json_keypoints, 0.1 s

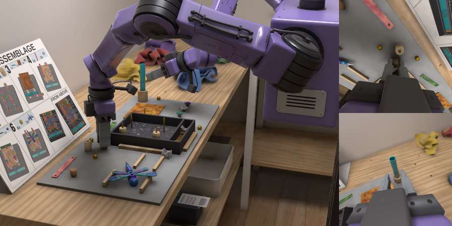R 540 -236 109, 86 -21 -46, -24 -97 0, 32. L 550 148 35, 0 0 -100, 62 -79 -1, 19. Base. Camera 11 1278 597, 28 -89 -36, -95 -30 1
{"right": {"points": [437.3, -210.1, 165.2, 546.6, -210.6, 109.4, 534.1, -261.0, 109.5]}, "left": {"points": [550.1, 147.7, 154.5, 561.7, 133.0, 34.4, 537.8, 163.5, 34.6]}, "base": [0.0, 0.0, 0.000]}

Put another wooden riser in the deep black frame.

{"right": {"points": [437.2, -210.2, 165.3, 546.6, -210.8, 109.5, 534.0, -261.2, 109.6]}, "left": {"points": [549.9, 147.7, 181.5, 560.3, 134.9, 61.4, 539.4, 161.5, 61.5]}}
